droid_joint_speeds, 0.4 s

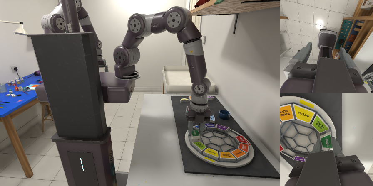R joints 115 33 40 90 0 18 64, -92 -517 890, 0 1 -100, -1 100 1, 36. L joints -22 14 23 118 0 25 22, 342 71 1023, 0 0 -100, 0 -100 0, 94. Torso joints 794. Base. Camera -718 -346 1342, 92 12 -38, 11 -99 -4

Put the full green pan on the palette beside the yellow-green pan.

[0.00, 0.13, -0.10, 0.06, 0.00, -0.08, 0.02, 0.73, 0.00, -0.03, 0.05, -0.03, 0.00, 0.01, 0.00, 0.00, 0.001, 0.000, 0.000, 0.000]
